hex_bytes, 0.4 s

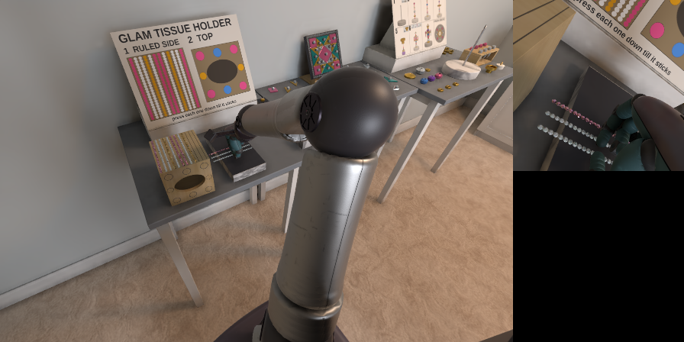R -73 544 623, -3 100 5, -40 -6 92, 0, tips 18 36 107, 18 58 108, 7 43 74, -10 40 66, -21 39 59. Base. Camera 578, 0 71 71, 100 0 0

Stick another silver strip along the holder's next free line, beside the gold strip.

7F87F7854800800800FFF800800800800800800800800800800800800800800800800800800
